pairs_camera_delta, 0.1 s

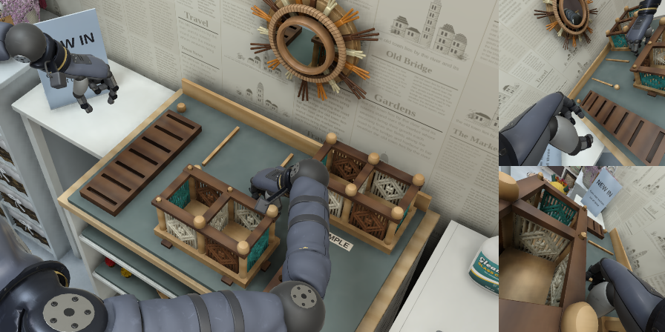R 36 93 1341, -1 65 76, -62 -60 50, 21, tips 15 21 125, 15 72 126, 6 43 74, -10 40 66, -21 39 60. L -323 -136 1312, -1 65 76, -85 40 -35, 21, tips 15 -22 125, 15 -72 126, 6 -43 74, -10 -40 66, -21 -39 60. Base. Camera 1931, 1 -65 -76

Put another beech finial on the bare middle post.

R: position x=+0 y=+8 z=+10 grip=-4 thumb thumb_x=+0 thumb_y=+5 thumb_z=+0 index index_x=+0 index_y=-5 index_z=+0 middle middle_x=+0 middle_y=+0 middle_z=+0 ring ring_x=+0 ring_y=+0 ring_z=+0 little little_x=+0 little_y=+0 little_z=+0 | L: position x=+0 y=+0 z=+0 grip=-1 thumb thumb_x=+0 thumb_y=+0 thumb_z=+0 index index_x=+0 index_y=+0 index_z=+0 middle middle_x=+0 middle_y=+0 middle_z=+0 ring ring_x=+0 ring_y=+0 ring_z=+0 little little_x=+0 little_y=+0 little_z=+0 | base forward=+0 left=+0 turn_left=+0.0
